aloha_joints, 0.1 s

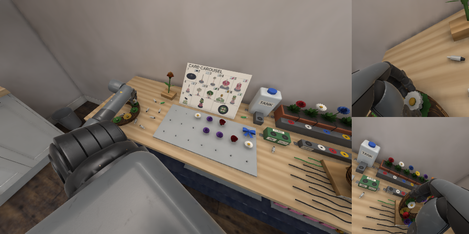R joints 30 79 2 127 74 -93 43, 519 -314 419, 0 0 -100, 100 0 0, 96, tips 17 -13 122, 29 106 123, 6 107 125, -18 107 121. L joints -22 46 30 89 37 -56 23, 343 730 69, 1 0 -100, -69 -73 0, 34, tips 16 -22 123, 26 -72 124, 6 -73 124, -14 -43 57. Torso joints 718. Base. Head 45 50. Camera 103 52 649, 46 46 -76, 71 -71 0
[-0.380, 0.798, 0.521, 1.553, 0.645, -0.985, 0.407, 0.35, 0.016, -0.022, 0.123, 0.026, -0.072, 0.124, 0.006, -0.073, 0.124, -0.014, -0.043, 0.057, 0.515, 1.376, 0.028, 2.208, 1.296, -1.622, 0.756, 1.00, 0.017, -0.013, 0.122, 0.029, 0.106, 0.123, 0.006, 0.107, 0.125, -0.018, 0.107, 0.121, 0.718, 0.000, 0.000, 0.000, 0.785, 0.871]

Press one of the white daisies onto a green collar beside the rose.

[-0.382, 0.800, 0.522, 1.557, 0.649, -0.995, 0.408, 0.20, 0.020, -0.050, 0.115, 0.025, -0.059, 0.122, 0.006, -0.060, 0.120, -0.013, -0.043, 0.057, 0.520, 1.376, 0.025, 2.207, 1.297, -1.623, 0.757, 1.00, 0.017, -0.013, 0.122, 0.029, 0.106, 0.124, 0.006, 0.107, 0.125, -0.018, 0.107, 0.121, 0.718, 0.000, 0.000, 0.000, 0.784, 0.871]
